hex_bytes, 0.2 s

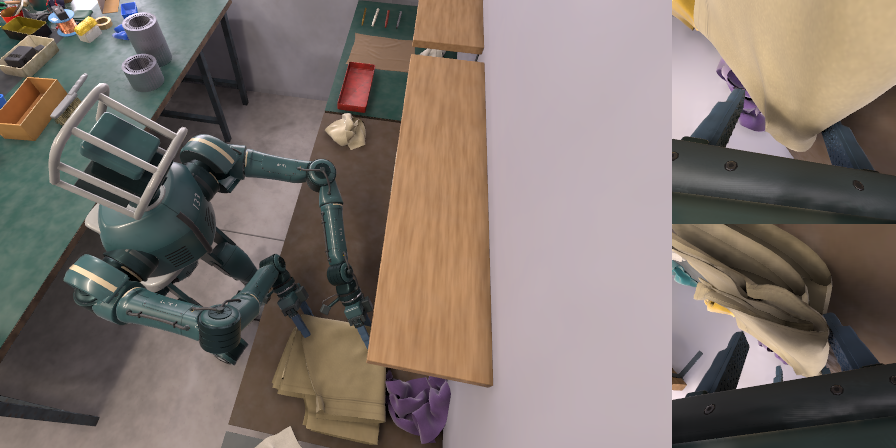R -80 1095 321, 50 55 -67, 13 72 69, 75. L 99 1093 288, 42 58 -70, 13 72 68, 75. Base. Camera 1929, 0 85 53, 100 0 0

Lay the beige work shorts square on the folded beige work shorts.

7E07C57D98117FA7FA5077E27C57D17FC813803508800800800
